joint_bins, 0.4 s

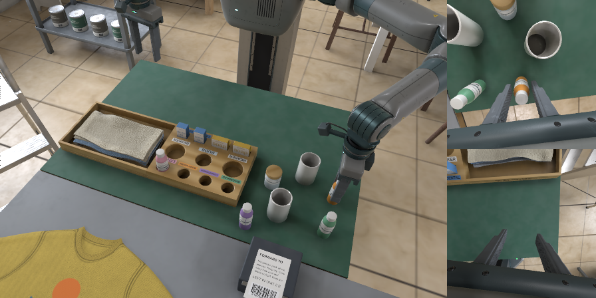R joints 98 57 -83 135 -78 97 -91, 428 -261 928, 0 0 -100, -18 -98 0, 66. L joints 95 56 -103 90 93 -82 -55, 634 427 812, 0 0 -100, -100 -4 0, 45. Torso joints 589. Camera 1239 329 1579, -61 -24 -76, -38 92 2

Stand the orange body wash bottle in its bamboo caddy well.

128 128 127 128 127 127 128 132 128 128 127 128 128 129 128 89 129
